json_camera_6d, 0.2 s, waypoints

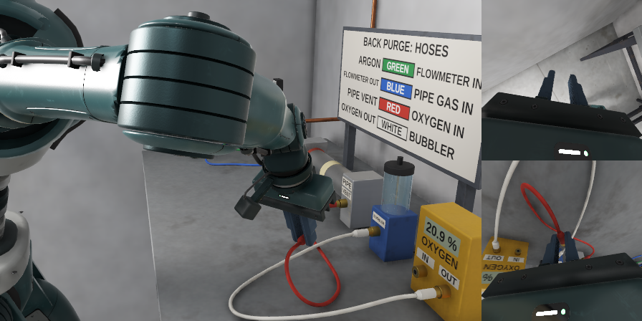R 100 118 729, 24 76 60, -80 -19 57, 13. L -671 -152 1394, 19 75 63, 89 14 -43, 28. Base. Camera 1288, 0 -95 -31
{"right": {"position": [0.100, 0.118, 0.729], "rotation": [-0.545, 0.616, -0.568, -0.803, -0.188, 0.566], "gripper": 0.013}, "left": {"position": [-0.671, -0.152, 1.394], "rotation": [0.411, -0.649, 0.640, 0.891, 0.137, -0.434], "gripper": 0.028}, "base": [0.000, 0.000, 0.000]}

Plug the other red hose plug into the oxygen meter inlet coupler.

{"right": {"position": [0.134, 0.123, 0.712], "rotation": [-0.703, 0.570, -0.425, -0.634, -0.231, 0.738], "gripper": 0.000}, "left": {"position": [-0.671, -0.152, 1.394], "rotation": [0.411, -0.649, 0.640, 0.891, 0.137, -0.434], "gripper": 0.028}, "base": [0.000, 0.000, 0.000]}
